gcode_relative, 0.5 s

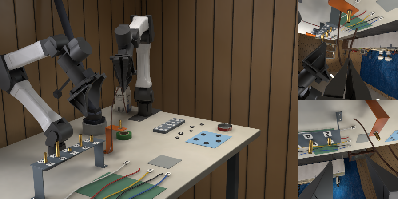R 200 -274 199, 60 15 -79, -15 99 7, 75. L 231 -123 238, 39 -79 -47, 91 42 6, 3. Camera 1202 -1544 686, -50 82 -27, 86 51 -2

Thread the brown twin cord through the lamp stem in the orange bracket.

T1 G91 G1 X-0.1 Y0.1 Z-0.3
T2 G91 G1 X0.1 Y-0.1 Z0.3 A0.0 B0.0 C0.0 S0.0
